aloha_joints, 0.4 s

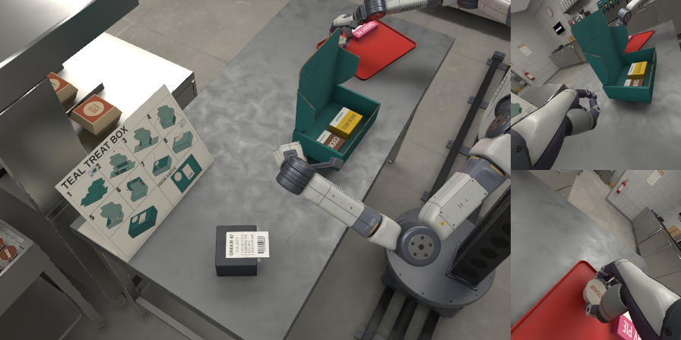R joints 74 41 -89 74 51 -53 55, 706 -274 872, 0 0 -100, 99 -14 0, 36, tips 15 19 125, 21 71 126, 4 69 126, -12 64 122, -27 66 109. L joints 25 58 1 84 98 -88 -44, 516 431 997, -1 -24 -97, -66 73 -17, 0, tips 33 -78 94, 29 -110 121, 6 -40 64, -10 -37 59, -22 -38 54. Torso joints 709. Base. Camera 226 1114 2010, 31 -49 -81, -85 -53 0
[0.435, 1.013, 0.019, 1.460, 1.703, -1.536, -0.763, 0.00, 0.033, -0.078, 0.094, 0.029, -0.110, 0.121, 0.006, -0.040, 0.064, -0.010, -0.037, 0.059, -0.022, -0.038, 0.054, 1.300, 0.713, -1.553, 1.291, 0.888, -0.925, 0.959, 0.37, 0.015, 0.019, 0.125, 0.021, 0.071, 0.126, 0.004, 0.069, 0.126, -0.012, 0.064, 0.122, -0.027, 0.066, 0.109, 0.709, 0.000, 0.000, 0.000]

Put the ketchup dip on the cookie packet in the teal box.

[0.436, 1.013, 0.019, 1.459, 1.703, -1.536, -0.764, 0.00, 0.033, -0.078, 0.095, 0.029, -0.110, 0.121, 0.006, -0.040, 0.064, -0.010, -0.038, 0.059, -0.022, -0.038, 0.055, 1.383, 0.771, -1.515, 1.447, 0.928, -1.064, 0.971, 0.22, 0.015, 0.029, 0.123, 0.021, 0.065, 0.124, 0.004, 0.064, 0.125, -0.012, 0.063, 0.122, -0.027, 0.066, 0.109, 0.709, 0.000, 0.000, 0.000]
